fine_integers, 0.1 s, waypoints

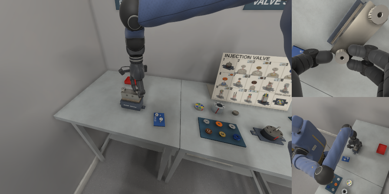R 602 69 117, 0 0 -100, 93 37 0, 26, tips 0 -25 158, 15 23 160, -15 23 160. Base. Head 3 40. Camera 141 2 479, 76 4 -65, 5 -100 0
60212,6950,11717,17577,26034,52,2570,0,-2512,15803,1517,2280,15966,-1517,2336,16034,0,0,0,528,7007

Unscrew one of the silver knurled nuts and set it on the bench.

60288,6855,11777,17287,26207,41,2519,0,-2257,15854,1517,2085,16011,-1517,2092,16030,-5,4,3,552,7011
